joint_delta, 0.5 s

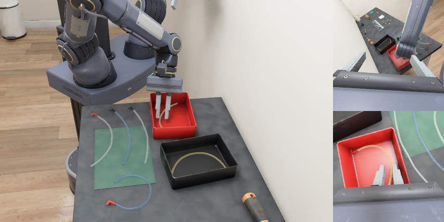R joints 5 37 33 121 100 -73 139, 420 -194 29, 28 -47 -84, -86 -52 0, 17. L joints -30 -11 -4 117 33 38 90, 366 15 330, 40 -79 -47, -89 -21 -41, 110. Torso joints 478. Camera 855 -821 651, -44 65 -62, 81 58 4

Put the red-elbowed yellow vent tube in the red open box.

R498477513495526490477501
